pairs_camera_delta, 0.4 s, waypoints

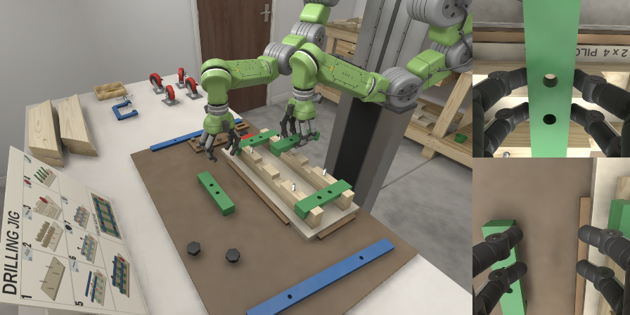R -50 -17 874, 2 79 61, 86 -32 40, 48, tips 19 -32 146, 18 32 146, -18 32 146, -18 -32 146. L 197 -59 878, 2 80 60, 52 51 -69, 31, tips 18 22 146, 18 -25 146, -18 -24 146, -18 23 146. Base. Camera 1481, -1 -79 -61

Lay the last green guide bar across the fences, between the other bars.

R: position x=-1 y=+9 z=-5 rotation rx=+0.4 ry=-0.2 rz=-0.2 grip=+1 thumb thumb_x=+0 thumb_y=+1 thumb_z=-1 index index_x=+0 index_y=+0 index_z=+0 middle middle_x=+0 middle_y=+0 middle_z=+0 ring ring_x=+0 ring_y=+0 ring_z=+0 | L: position x=-1 y=+8 z=-6 rotation rx=+0.5 ry=+0.0 rz=+0.0 grip=-15 thumb thumb_x=+0 thumb_y=-31 thumb_z=-15 index index_x=+0 index_y=+44 index_z=-25 middle middle_x=+0 middle_y=+44 middle_z=-25 ring ring_x=+0 ring_y=-43 ring_z=-25 | base forward=+54 left=+63 turn_left=+0.1
